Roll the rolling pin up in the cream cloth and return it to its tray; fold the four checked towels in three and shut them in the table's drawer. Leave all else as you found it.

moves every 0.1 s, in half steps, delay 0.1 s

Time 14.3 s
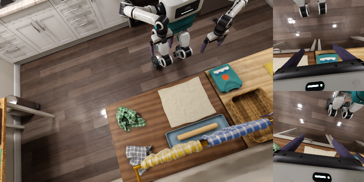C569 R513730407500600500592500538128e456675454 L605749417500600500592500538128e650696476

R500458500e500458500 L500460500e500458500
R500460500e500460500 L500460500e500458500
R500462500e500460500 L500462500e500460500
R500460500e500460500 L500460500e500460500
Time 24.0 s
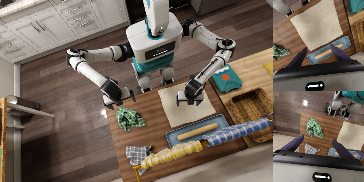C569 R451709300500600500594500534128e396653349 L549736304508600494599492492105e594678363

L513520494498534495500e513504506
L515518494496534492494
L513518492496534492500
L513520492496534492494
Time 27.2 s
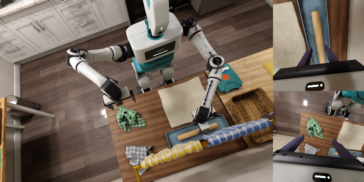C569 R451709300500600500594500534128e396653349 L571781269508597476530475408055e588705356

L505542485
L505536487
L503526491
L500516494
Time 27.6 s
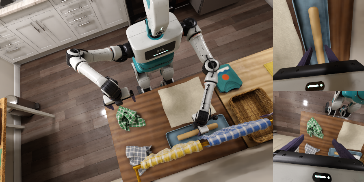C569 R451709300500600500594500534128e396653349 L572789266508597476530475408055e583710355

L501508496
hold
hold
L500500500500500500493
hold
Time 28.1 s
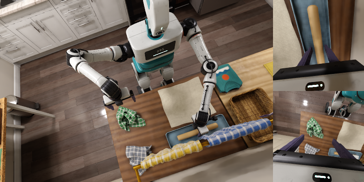C569 R451709300500600500594500534128e396653349 L572790266508597476530474408055e582711354

hold
hold
L498500499500500500493
L498500499500500500493
L500500500500500500493
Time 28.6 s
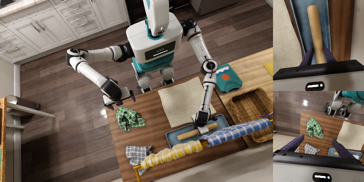C569 R451709300500600500594500534128e396653349 L572790266508597476530474408041e582711354

L502500501500500500493
L501500503500500500493
hold
L500500500
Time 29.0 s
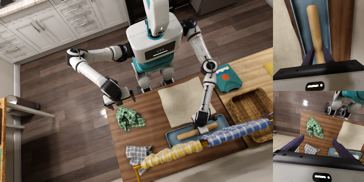C569 R451709300500600500594500534128e396653349 L572790266508597475530474408037e582711355

hold
hold
L497466508
L497436516e535454508
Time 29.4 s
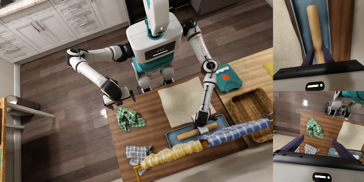C569 R451709300500600500594500534128e396653349 L572789266508597476530474408037e584710355

L495430521
L493446532
L490464541504500501500
L488478553509500503500
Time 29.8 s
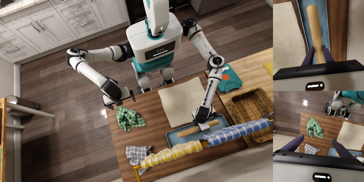C569 R451709300500600500594500534128e396653349 L570776272509597475530474408037e593701358

L486488567511500504500
L484490577509500503500
L483490585509500503500e547480531
L483492587511500504500
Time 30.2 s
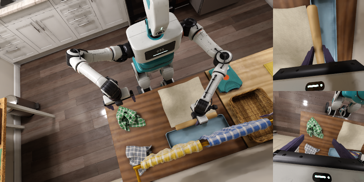C569 R451709300500600500594500534128e396653349 L567774287506598482531481407037e602698364

L482496585513500505500
L481498580511500504500
L483502574509500503500
L484508573508500503500e523494520
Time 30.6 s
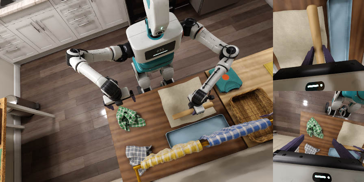C569 R451709300500600500594500534128e396653349 L563773305504599489531489406037e609697370

L484514573508500503500
L482518572508500503500
L484524566509500503500
L486526561509500503500
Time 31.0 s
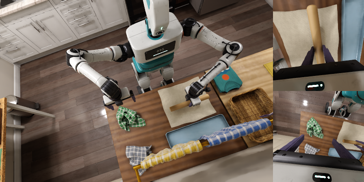C569 R451709300500600500594500534128e396653349 L559777320502600494532494405037e614698374

L488526547508500503500
L491526533506500502500
L494524519
L497522509502500501500
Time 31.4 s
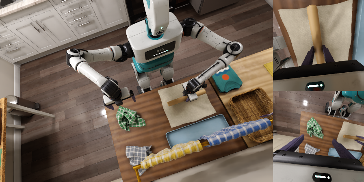C569 R451709300500600500594500534128e396653349 L557783330500600500532500405037e615701375

L499522504
L499522502
L499522502
L499520502
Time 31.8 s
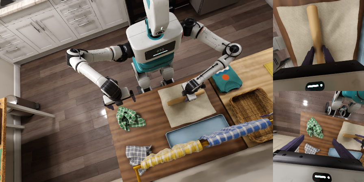C569 R451709300500600500594500534128e396653349 L557788330500600500532500405037e615704375

L499512502
hold
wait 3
L500500500500500500512
hold
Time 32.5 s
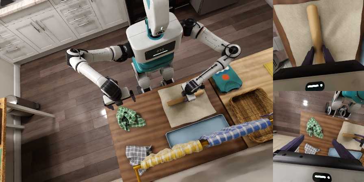C569 R451709300500600500594500534128e396653349 L557790331500600500532500405037e615705375

hold
hold
hold
hold
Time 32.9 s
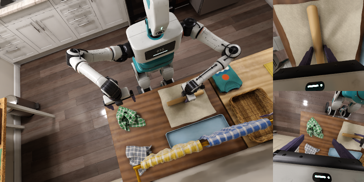C569 R451709300500600500594500534128e396653349 L556790331500600500532500405049e615705375

L500496500
L500480500e502482501
L501464503
L502454505
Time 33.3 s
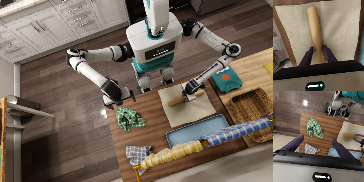C569 R451709300500600500594500534128e396653349 L557786331500600500532500405049e615702375

L504452506500500500495
L512464521
L522480539500500500493
L536490563
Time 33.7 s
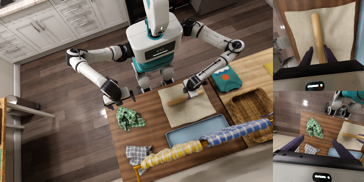C569 R451709300500600500594500534128e396653349 L559778335500600499532499405045e619699380

L543492578502500501493
L541494584503500499493
L538500581501500498495e540492575
L531510570
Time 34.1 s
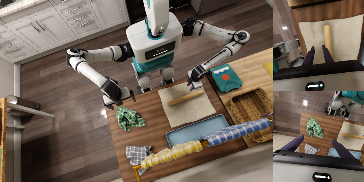C569 R451709300500600500594500534128e396653349 L568777353500600499532499405033e628698396

L524522559502500501500
L520538553
L516546546
L509530529
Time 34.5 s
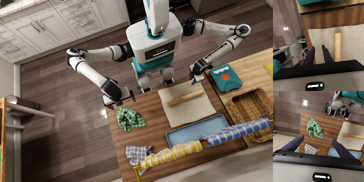C569 R451709300500600500594500534128e396653349 L572784365500600500532500405033e633701407

hold
L500500500
hold
hold
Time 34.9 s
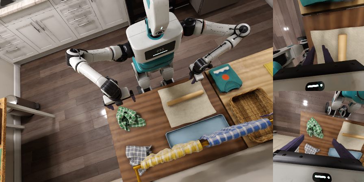C569 R451709300500600500594500534128e396653349 L573786366500600500532500405033e633702408

R502500501501502498500
R504502501501504496500
R508504503503508492500
R514506507502514488500
R520506509504520482500e486510510
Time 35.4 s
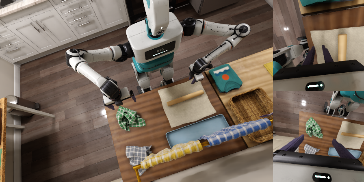C569 R452709300504600501595495530128e394654350 L573786366500600500532500405033e633702408

R525506513508526477500e483512513
R532506513511530474500e479516512
R538504513512534470500e475522511
R544498515516538465500e473526512
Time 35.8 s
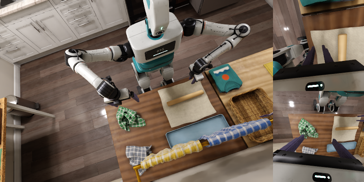C569 R459710303522597505597477509128e390657352 L573786366500600500532500405033e633702408

R549492517522544461500e470530513
R554486514529548459500e470532513
R559478514535550455500e470536513
R559468512542552453500e468542512
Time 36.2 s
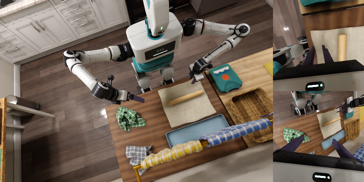C569 R470708306552585509583453471128e383664355 L573786366500600500532500405033e633702408

R560458510549552449500e469548510
R559446506558552448500e471552509
R555436500567552447500e474554508
R549426493578548444500e475560506
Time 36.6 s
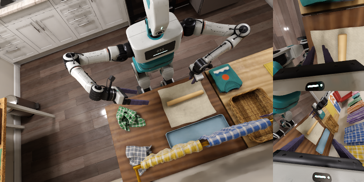C569 R483698308583555510542450424128e377675357 L573786366500600500532500405033e633702408

R541420486587544443500e479564499
R531418479596538442500e482570498
R521416469606532439500e484576497
R512420458615526436500
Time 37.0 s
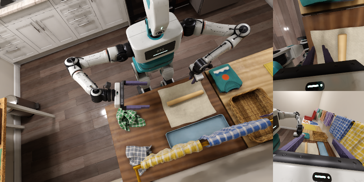C569 R491681305599510502502506400128e373689357 L573786366500600500532500405033e633702408

R507428443625518433500
R503446429631510433500
R504474421628506440500e512572472
R510504421619506450500e516554472
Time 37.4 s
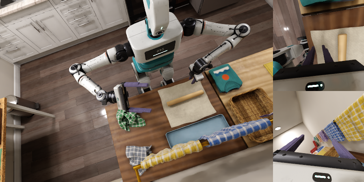C569 R492667292593470479515583447128e374705353 L573786366500600500532500405033e633702408

R520538429607508465500e519542470
R531572441598506481500
R543598460589504494500
R555616483580502506500
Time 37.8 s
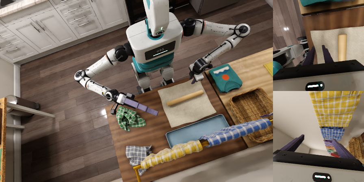C569 R498678278585478452535592520128e379713346 L573786366500600500532500405033e633702408

R567630508577496516500
R580640538577488522500
R593646568576482526500e562526437
R597642593572478531500e575518430
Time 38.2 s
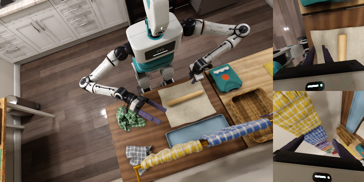C569 R514706282588517456522568570128e389719334 L573786366500600500532500405033e633702408

R591628610564478537500e584508427
R575616619553478542500e587500432
R554606620544480545500e586492441 L500500500
R532596617534482548500e583484448
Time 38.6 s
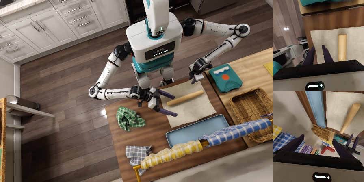C569 R532734307582555487494532594128e408720320 L573786366500600500532500405033e633702408

R511586610527484550500e585476455
R493578595519488551500e584472463
R478570581512490551500e578468470
R467560567507490549500e574464477
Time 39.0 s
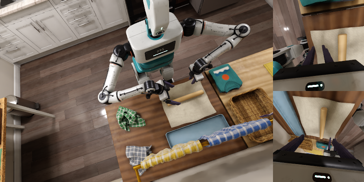C569 R534752329556582506476509597128e426714312 L573786366500600500532500405033e633702408

R459550552501492547500e565468482
R455540538496494543500e563466488
R457532527493496538500e556466492
R458524517493496533500e548470495
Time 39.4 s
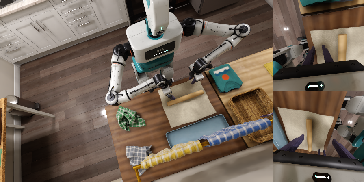C569 R525763340525596508470500595128e439707309 L573786366500600500532500405033e633702408

R463518510492498529500e541474497
R466512505492498525500
R474508502494498519500
R483506500495500513500
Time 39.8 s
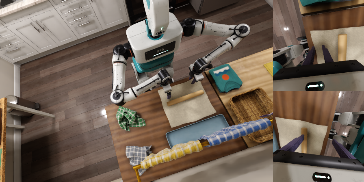C569 R517766342505600502468500595128e446703308 L573786366500600500532500405033e633702408

R489504501497500508500
hold
hold
hold
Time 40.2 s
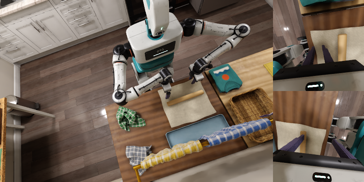C569 R515767342500600500468500595128e447702308 L573786366500600500532500405033e633702408

R511522512500500500476
R520544522500500500460
R521550526500500500460
R519548524500500500460
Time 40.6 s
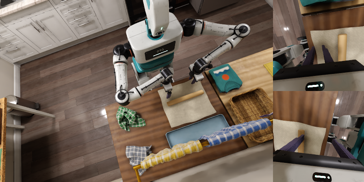C569 R518774346500600500468500595107e452706309 L573786366500600500532500405033e633702408

R518544521500500500460
R513540517500500500460
R511536512501500498466
R506532508
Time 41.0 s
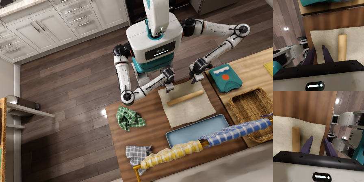C569 R521783349500600500468500595034e457712310 L573786366500600500532500405033e633702408

R503528503 L500504500
R502526501e503508503 L500506500
R500524500e501506503 L500512500
R498522499 L500516500
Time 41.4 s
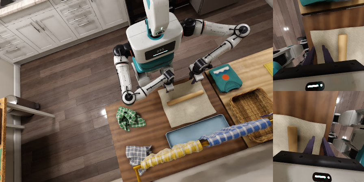C569 R522789350500600500468500595034e458714311 L573787366500600500532500405033e633702408

R500520500 L500520500
R500516500 L500522500
R500514500 L500526500
R500510500 L500524500
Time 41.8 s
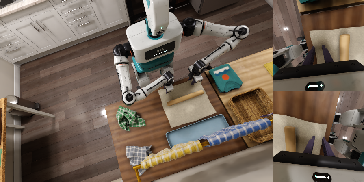C569 R521793350500600500468500595034e457716311 L573792366500600500532500405033e632705407

R500506500 L500514500
hold
L500506500500500500497
L500506500500500500496
L500506500500500500509
hold
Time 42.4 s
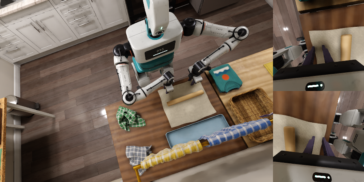C569 R521793350500600500468500595034e458716311 L573793366500600500532500405033e632705407

hold
hold
hold
hold
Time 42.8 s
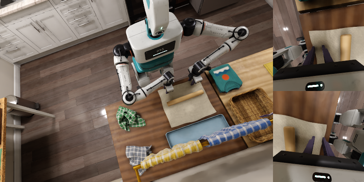C569 R521793350500600500468500595034e457716311 L573793366500600500532500405032e632705407

hold
R501504498500500500493 L502504501500500500494
R501504496 L503504499
R502504494 L501504496500500500493
R503504492500500500504 L502504494500500500493
R502504494500500500493 L503504492
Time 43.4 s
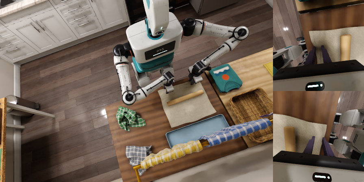C569 R522793349500600500468500595027e457716311 L573793365500600500532500405020e632705407

R500504494 L504504493500500500493
R500504494 L504504495
R501502492500500500504 L502502494498500499495
R503502492499500502493 L503502492
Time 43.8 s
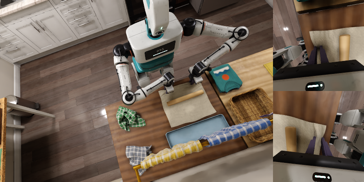C569 R522793348500600500468500595020e457716311 L573793364500600500532500405007e632705407

R503502492 L503502492500500500497
hold
hold
hold
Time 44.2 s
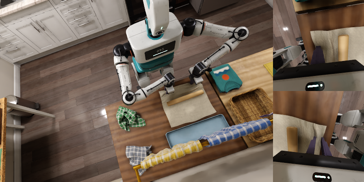C569 R522793347500600500468500595016e457716311 L574793363500600500532500405000e632705406

R498502499500502500495
hold
R498504499500500500496
hold
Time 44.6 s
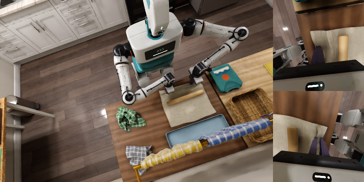C569 R523793347500600500468500595010e457716311 L574793363500600500532500405000e632705406

hold
R498500499 L503496499
R498496499499500502497 L503490499
R497494501500500500497 L501486496
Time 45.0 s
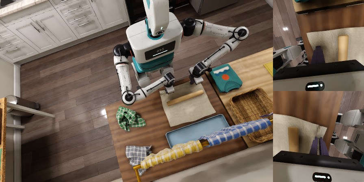C569 R523792347500600500468500595003e457716311 L574792363500600500532500405000e632705406

R497492501500500500497 L501486496500500500517
R500490500 L501490496
R503492499 L501494496500500500533
R501494498500500500504 L502496494
